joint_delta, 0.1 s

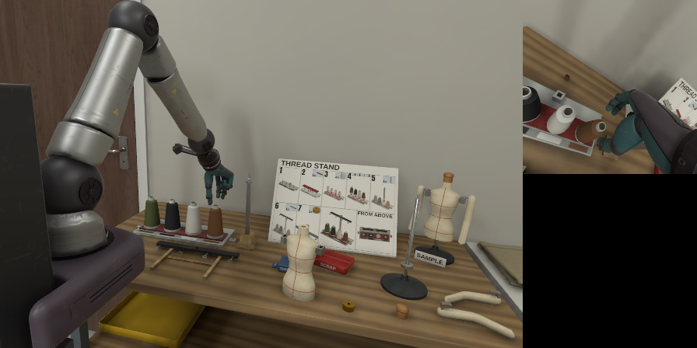R joints 6 33 -4 106 36 6 -37, 592 -69 153, 0 -1 -100, 99 -12 0, 53, tips 15 13 124, 24 81 125, 6 81 125, -10 41 62, -22 39 57. Torso joints 711. Base. Camera -409 -461 507, 94 23 -24, 24 -97 5

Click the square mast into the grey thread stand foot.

R491497489498499507504499t500500500i500501500m500500500r500500503l500500502 B500500500
